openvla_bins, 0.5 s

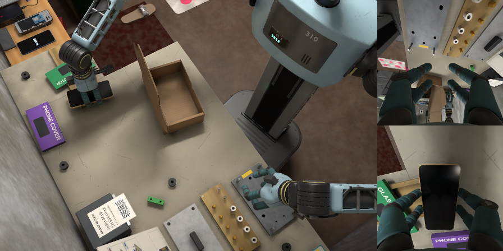R -323 -107 1197, -5 39 92, 35 87 -35, 62, tips 18 -40 131, 19 39 131, -19 38 131, -19 -41 131. L 179 164 967, -39 5 92, -67 67 -32, 30, tips 19 23 131, 19 -23 131, -19 -23 131, -19 23 131. Base. Camera 1114, 5 -39 -92

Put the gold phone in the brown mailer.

154 65 122 131 108 82 109 128 128 128 128 128 128 128 128 128 128 128 128 128 128 128 128 128 128 68 128 128 128 128 128 128 128 128 128 128 128 128 128 128 128
